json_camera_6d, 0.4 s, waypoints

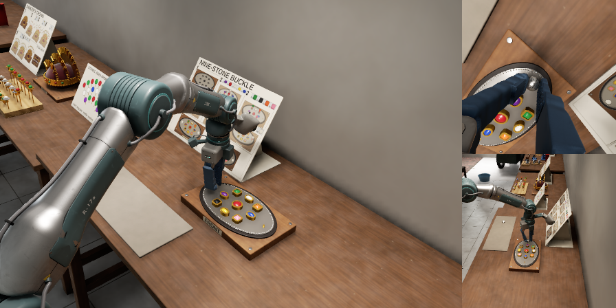R -47 82 1226, -7 83 55, 40 -49 78, 21. Base. Camera 785, 7 -84 -54
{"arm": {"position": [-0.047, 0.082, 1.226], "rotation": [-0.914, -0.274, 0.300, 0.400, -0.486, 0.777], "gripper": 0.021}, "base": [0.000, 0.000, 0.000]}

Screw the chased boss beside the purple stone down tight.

{"arm": {"position": [-0.041, 0.090, 1.221], "rotation": [-0.264, -0.532, 0.804, 0.963, -0.101, 0.250], "gripper": 0.016}, "base": [0.000, 0.000, 0.000]}
